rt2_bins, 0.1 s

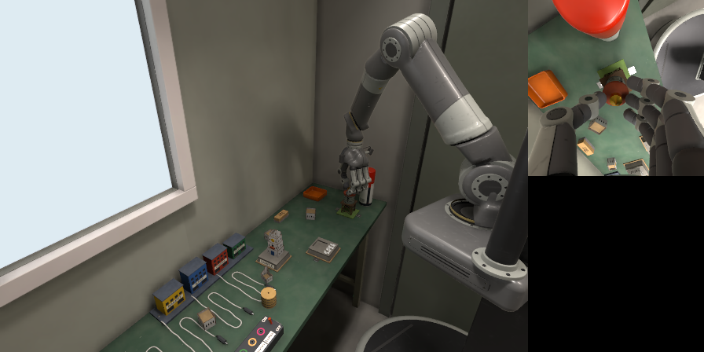R 538 -36 794, 0 0 -100, -100 7 0, 30, tips 0 -27 176, 30 25 178, 0 25 179, -30 25 178. Camera -240 778 1361, 80 -42 -42, -48 -87 -5

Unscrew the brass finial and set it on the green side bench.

0 128 128 127 128 128 102 204 128 128 128 128 128 128 128 128 128 128 128 128
